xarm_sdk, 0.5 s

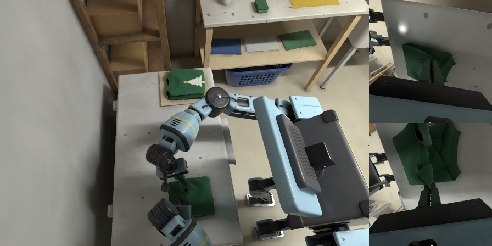R 561 -68 937, -31 12 -94, 95 6 -31, 4. L 564 68 937, -30 -12 -95, 95 -7 -29, 5. Base. Camera 552 224 1940, -2 -48 -88, -99 10 -3
right.set_servo_cartesian([561.3, -67.8, 937.4, -162.1, -7.9, 91.4])
right.set_gripper_position(32)
left.set_servo_cartesian([563.7, 68.4, 937.1, -162.8, 7.8, 88.1])
left.set_gripper_position(42)
base.move(0.0, 0.0, 0.0)

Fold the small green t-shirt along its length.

right.set_servo_cartesian([579.4, -67.7, 906.7, -149.6, -8.2, 89.5])
right.set_gripper_position(0)
left.set_servo_cartesian([582.7, 67.5, 904.3, -149.9, 7.9, 89.4])
left.set_gripper_position(27)
base.move(-0.1, 0.0, 0.0)
